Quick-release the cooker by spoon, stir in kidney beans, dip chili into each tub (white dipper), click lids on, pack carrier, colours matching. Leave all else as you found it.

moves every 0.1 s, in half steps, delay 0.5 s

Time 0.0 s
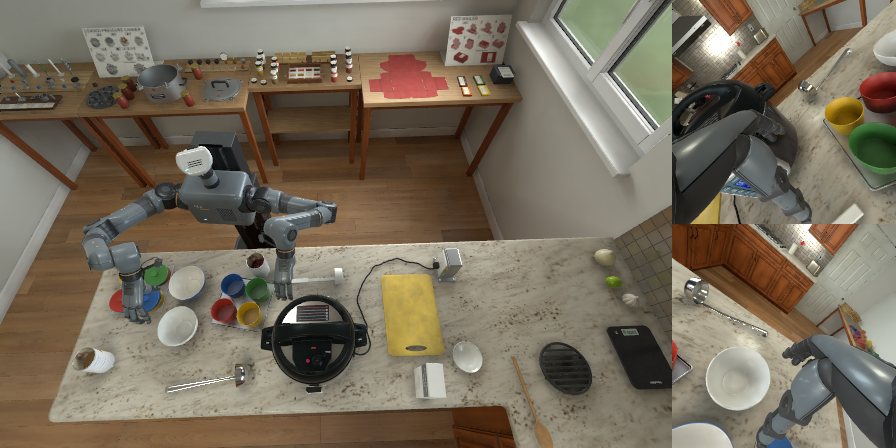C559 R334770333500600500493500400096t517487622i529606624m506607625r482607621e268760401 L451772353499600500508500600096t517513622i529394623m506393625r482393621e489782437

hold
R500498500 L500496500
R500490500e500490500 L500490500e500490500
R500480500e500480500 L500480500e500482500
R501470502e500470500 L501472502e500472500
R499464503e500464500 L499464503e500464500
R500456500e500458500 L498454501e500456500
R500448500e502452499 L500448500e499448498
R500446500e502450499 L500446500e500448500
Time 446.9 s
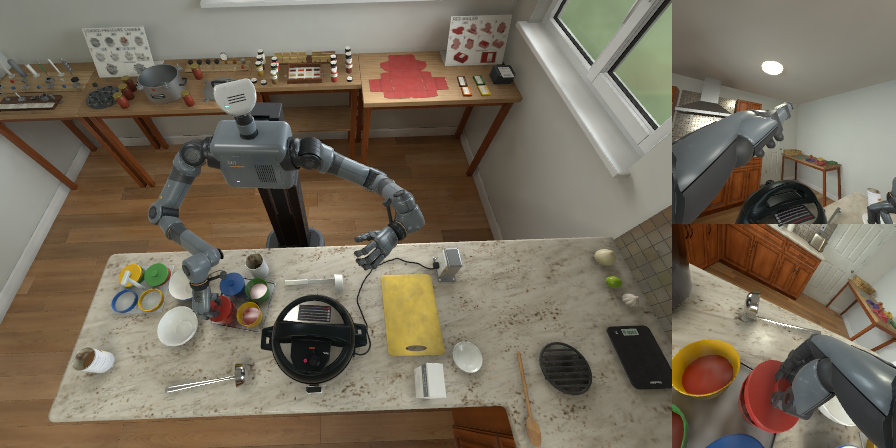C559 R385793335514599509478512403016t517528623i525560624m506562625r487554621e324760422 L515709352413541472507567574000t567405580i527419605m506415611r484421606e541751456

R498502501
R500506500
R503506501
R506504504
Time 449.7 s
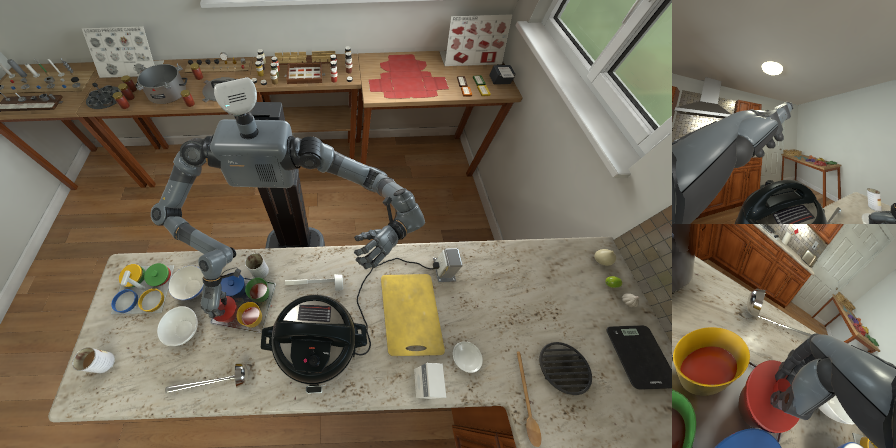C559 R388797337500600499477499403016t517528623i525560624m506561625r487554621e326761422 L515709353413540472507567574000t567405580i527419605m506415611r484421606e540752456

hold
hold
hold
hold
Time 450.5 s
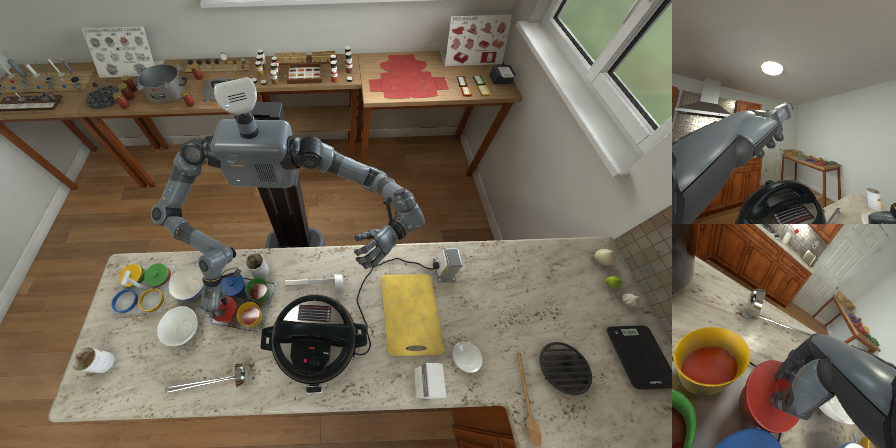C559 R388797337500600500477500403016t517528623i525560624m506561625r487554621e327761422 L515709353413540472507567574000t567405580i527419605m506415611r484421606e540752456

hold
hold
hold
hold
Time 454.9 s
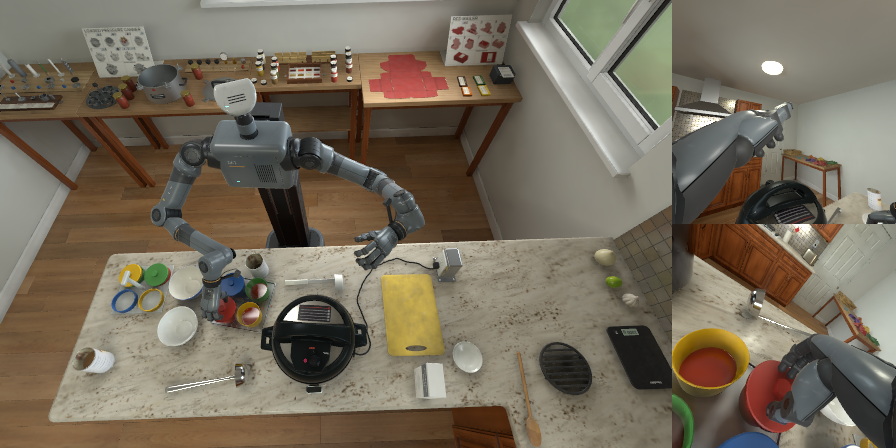C559 R388797337500600500477500403045t517515624i526576625m506577625r485577621e327761421 L515709352413540472507567574000t567405580i527419605m506415611r484421606e541751456

R389474517497502493500e431470567
R389474518497504493500e434464570
R393474521497504493500e442462573
R397474526498504494500e449460575
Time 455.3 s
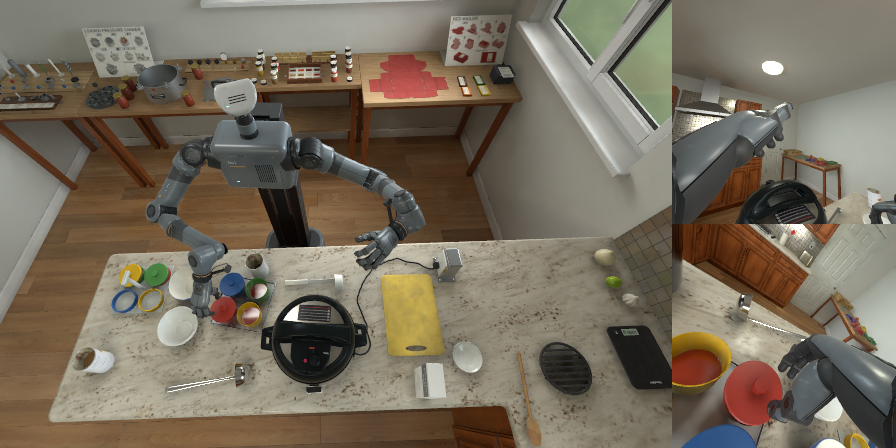C559 R380788338502600499476499403044t517516624i526576625m506577625r485577621e322759424 L516709352413540472507567574000t567405580i527419605m506415611r484421606e541751456

R399474534497504497500
R400474540497504497500
R403474548499504496500
R405472555499504498500
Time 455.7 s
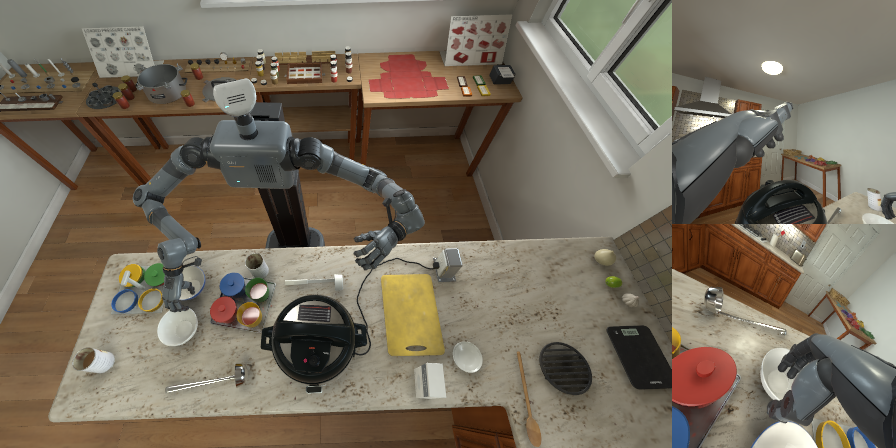C559 R357783342508600497474499403044t517516624i526577625m506577625r485577621e308753438 L515709352413540473507567574000t567405580i527419605m506415611r484421606e541752456

R409472560500504500500
R411472564498504501500
R412472566499506503500
R410474568501506502500
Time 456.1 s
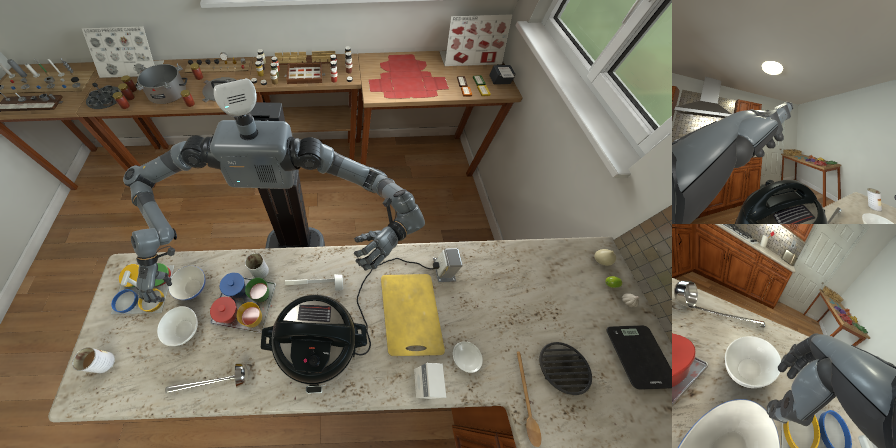C559 R336777349511599494472497404044t517516624i526577625m506577625r485577621e298744455 L515709352413540473507567574000t567405580i527419605m506415611r484421606e541752456

R410476566
R410478566503504501500
R415488558501502502500
R422504547501496504500
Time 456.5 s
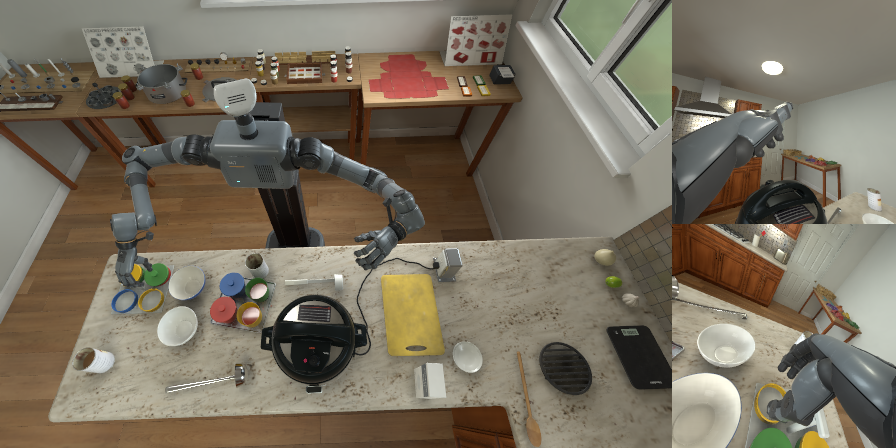C559 R317771362512599492470496405044t517516624i526577625m506577625r485577621e295736475 L515709352413540473507567574000t567405580i527419605m506415611r484421606e541752456

R433526532504490505500
R440546516505484507500
R447568501505476509500
R455586487506470511500
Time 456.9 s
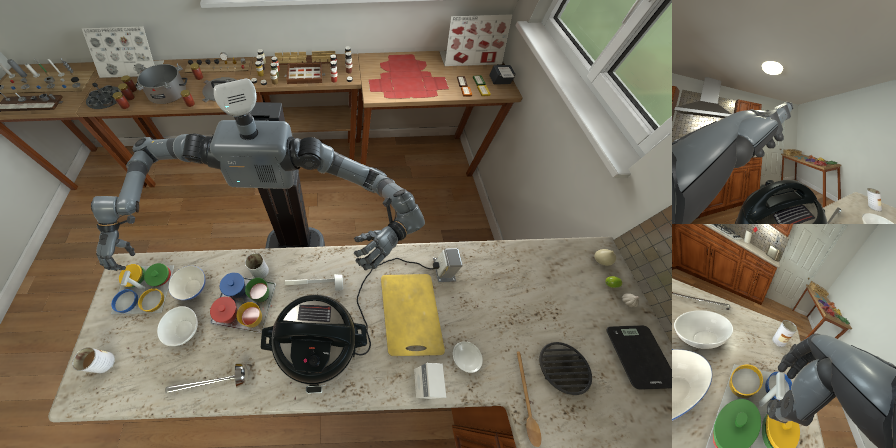C559 R298765376511599492468496405044t517516624i526577625m506577625r485577621e298739490 L515709352413540472507567574000t567405580i527419605m506415611r484421606e541752456

R460596479507468512500
R463600476505466513500
R474570482504476509500
R491530493501490504500
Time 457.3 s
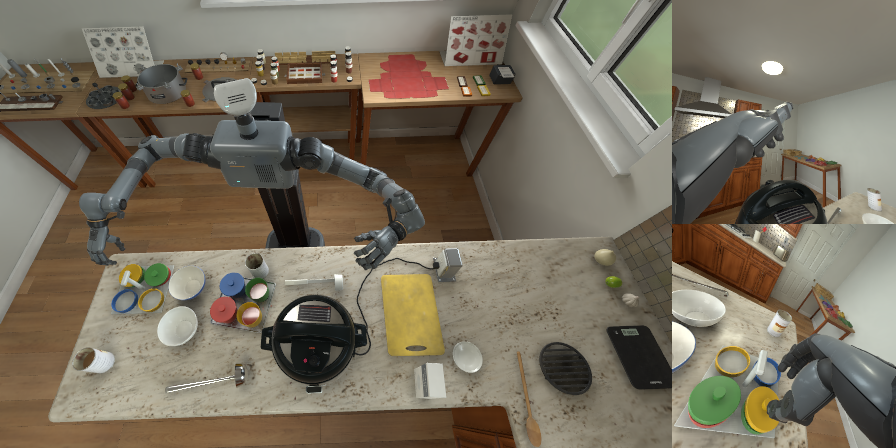C559 R284772381508600494477496403044t517516624i526577625m506577625r485577621e301741495 L515709352413540472507567574000t567405580i527419605m506415611r484421606e541752456

R500504500
hold
hold
hold
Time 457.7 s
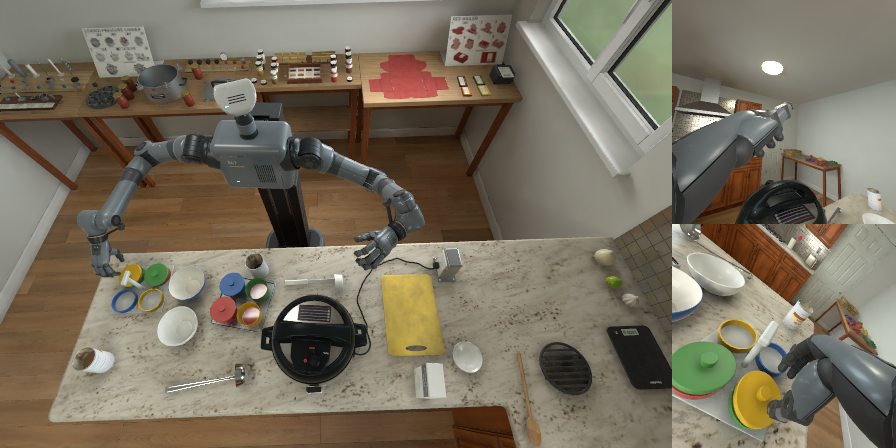C559 R275792377501600500501500400044t517516624i526577625m506577625r485577621e299742488 L515709352413541472507567574000t567405580i527419605m506415611r484421606e541752456

R507530495
R513556495m500499500r500499500
R510558498t500501500i500499500
R504544499
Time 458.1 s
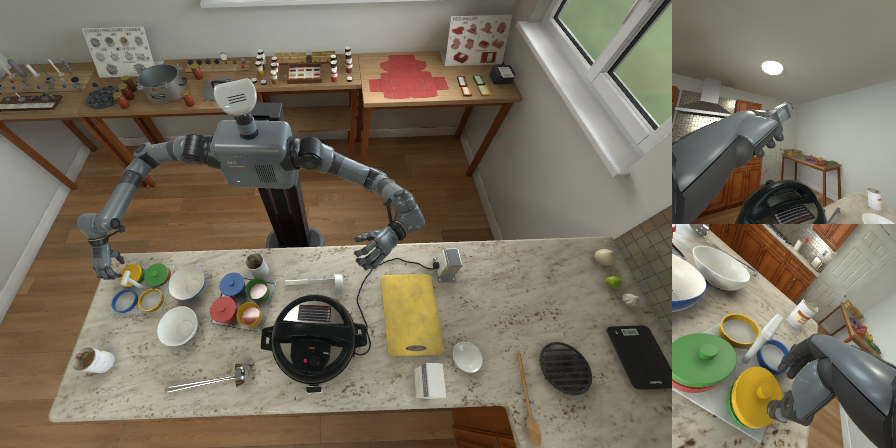C559 R275793377500600500503500400044t517516624i526577625m506577625r485577621e299743486 L515709352413540472507567574000t567405580i527419605m506415611r484421606e541752456

R500526500
Rt500501500
hold
Rt500503500i500497500m500496500r500497500
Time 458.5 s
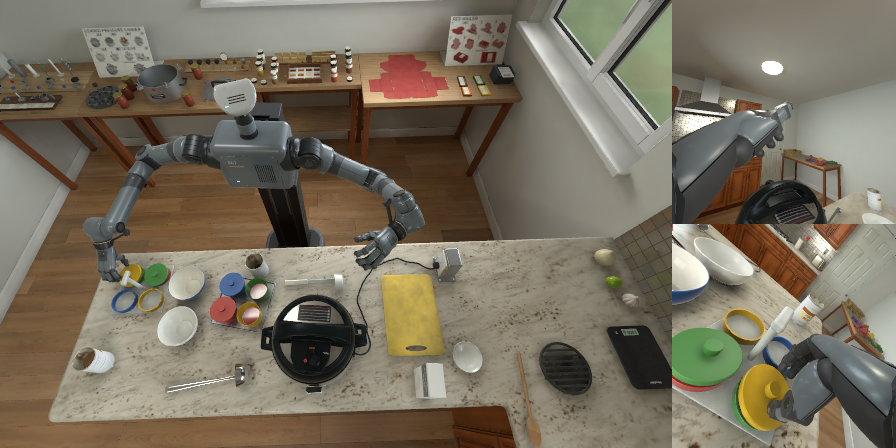C559 R276801376500600500503500400044t517516624i526576625m506577625r485577621e299745486 L515709352413541472507567574000t567405580i527419605m506415611r484421606e541752456

Rt500505500i500495500m500494500r500495500
Ri500495500m500494500r500495500
Rt500504500i500495500m500494500r500495500
Rt500504500i500495500m500494500r500495500
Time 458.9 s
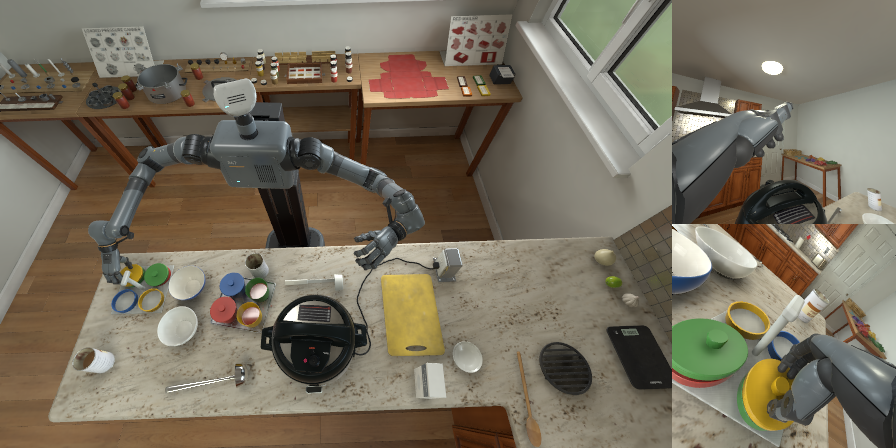C559 R276806376500600500503500400042t517517624i526576625m506576625r485576621e300747485 L515709352413541472507567574000t567405580i527419605m506415611r484421606e541752456

Rt500504500i500495500m500494500r500495500
Rt500505500i500495500m500494500r500495500
Rt500505500i500495500m500494500r500495500
Rt500505500i499495500m500494500r500495500
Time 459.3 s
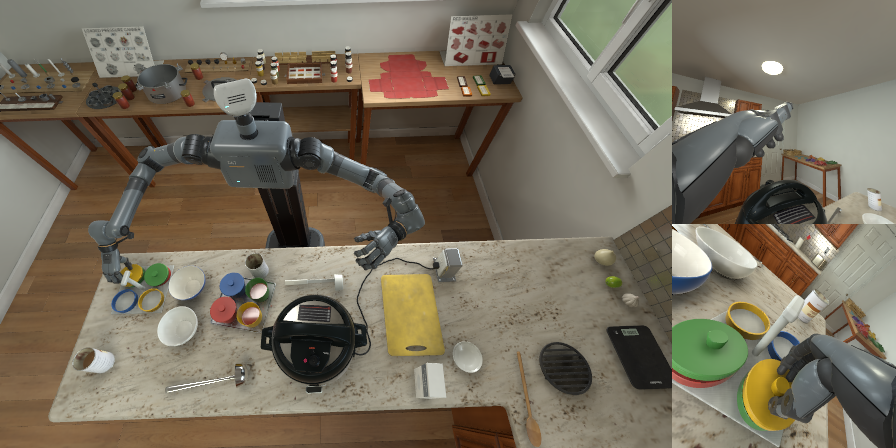C559 R276806376500600500503500400032t517522624i526571625m506570625r485571621e300747485 L515709352413540472507567574000t567405580i527419605m506415611r484421606e541752456

Rt500504499i500498499m500498499r501493500
Rt501512497i500495498m500497498
Rt501519494i499491497m500495497
Rt502520494i499489497m500494497
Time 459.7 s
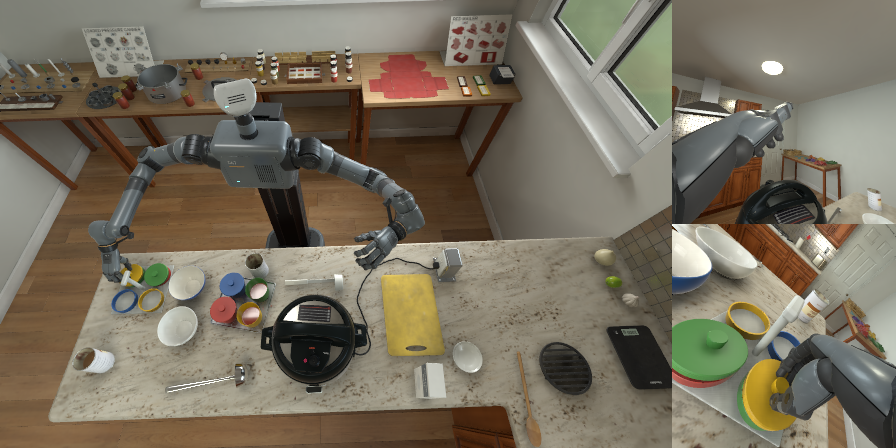C559 R276806376500600500503500400021t517526624i525565625m506563625r486565621e300747485 L515709352413540472507567574000t567405580i527419605m506415611r484421606e541752456

Ri499488496m500492497r500498500
hold
hold
R499474503t502519494
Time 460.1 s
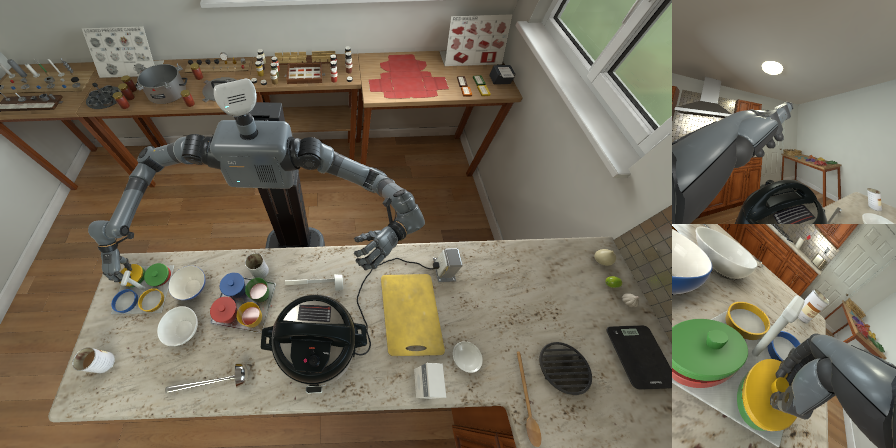C559 R276806376500600500503500400018t517528624i525563625m506561625r486558621e300747485 L515709352413540472507567574000t567405580i527419605m506415611r484421606e541752456

R495444504
R485420510
R475406514
R471398509500502500500e486458503
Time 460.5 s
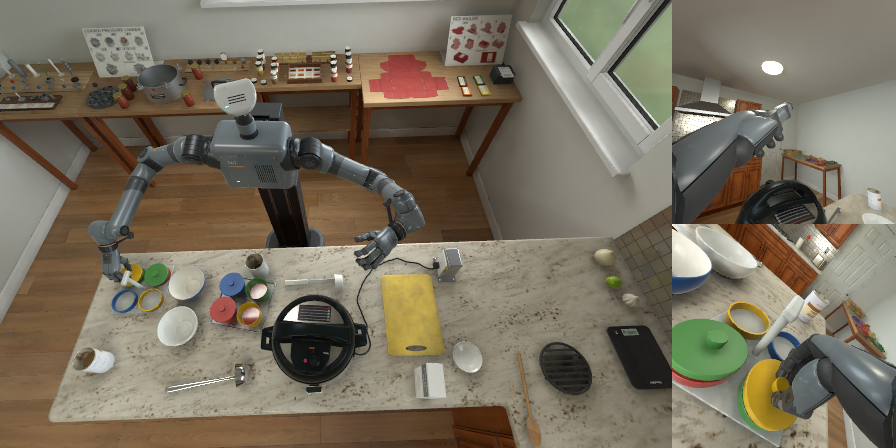C559 R276806376500600500503500400017t517529623i525563624m506561625r487556621e300747485 L515709352413540472507567574000t567405580i527419605m506415611r484421606e541752456

R475400497
R494414479
R518432463500496500500
R546456446500492500500
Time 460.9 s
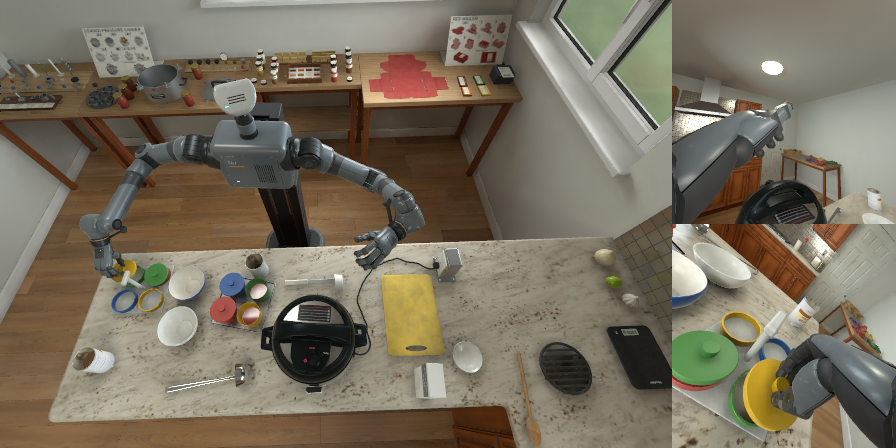C559 R274793378500600500503500400017t517529623i525563624m506561625r487555621e299744487 L515709352413540472507567574000t567405580i527419605m506415611r484421606e541752456

R569476433500488500500
R581484426500486500500
R585486425500486500500
R585488425500486500500
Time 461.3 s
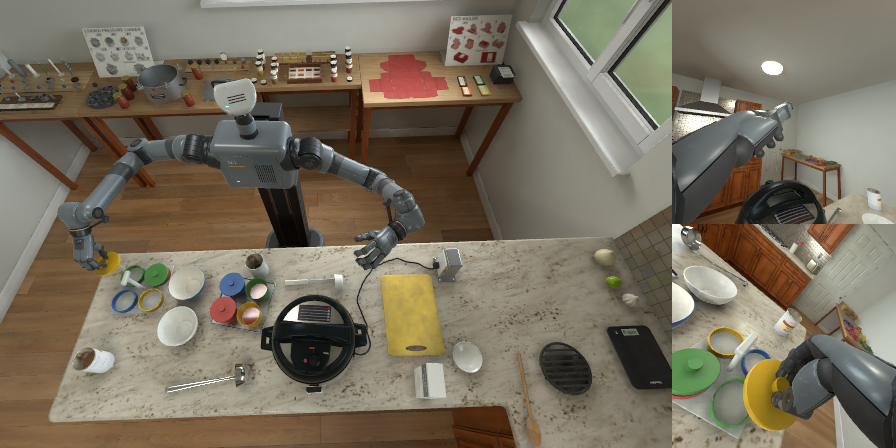C559 R271773376500600500502500400017t517529623i525563624m506561625r487555621e296736485 L515709352413540472507567574000t567405580i527419605m506415611r484421606e541752456

R585488425497484499500
R588488426497484499500
R588490428499486498500
R590492432499488498500
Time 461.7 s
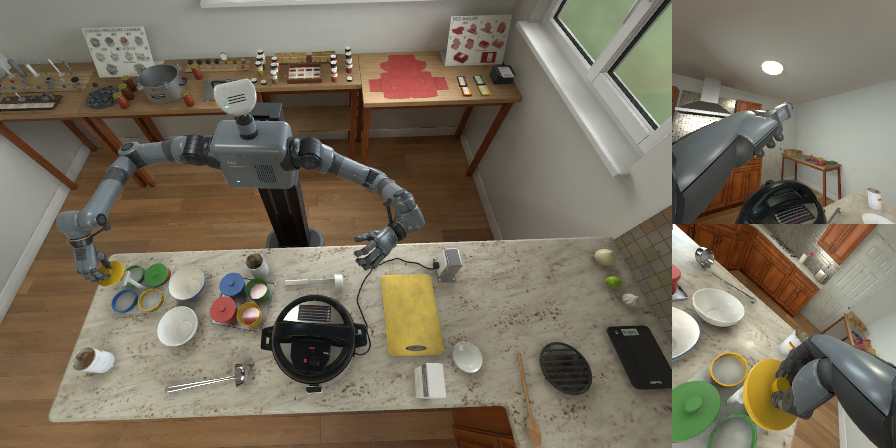C559 R286768362500600500511500401017t517529623i525563624m506561625r487555621e294731475 L515709352413541472507567574000t567405580i527419605m506415611r484421606e541752456

R591494436497488499500
R594496443498490501500
R595498451500492500500
R598500461500494500500
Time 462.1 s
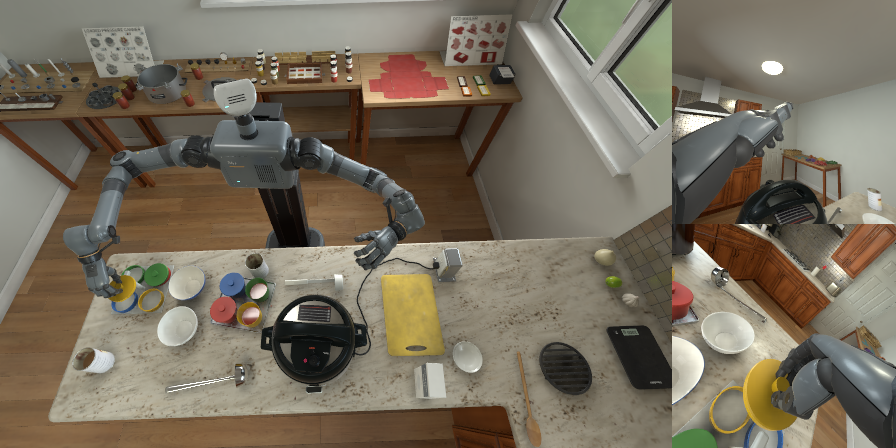C559 R304766346500600501522501402017t517529623i525563624m506561625r487555621e293728460 L515709352413541472507567574000t567405580i527419605m506415611r484421606e541752456

R600502464497494499500
R603506472
R605510477
R608512485
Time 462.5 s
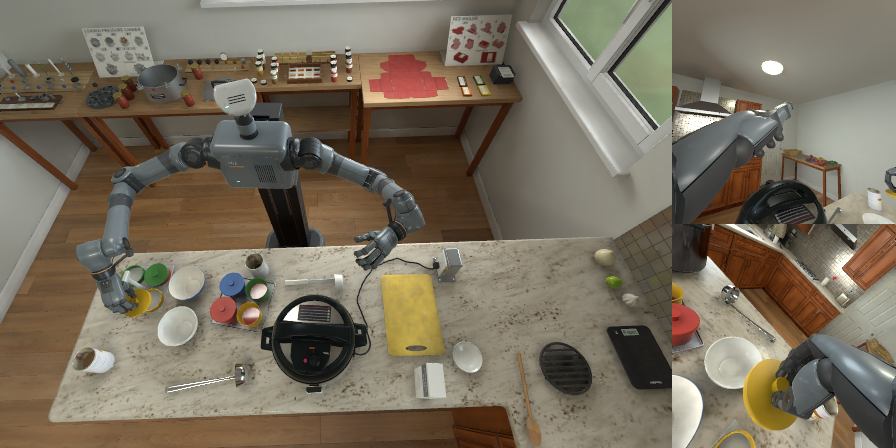C559 R323765333500600501529501404017t517529623i525563624m506561625r487555621e297733444 L515709352413541472507567574000t567405580i527419605m506415611r484421606e541752456

R609514489500502500500
R610516491t503519494
R610516491500502500500
R610516492499502498500
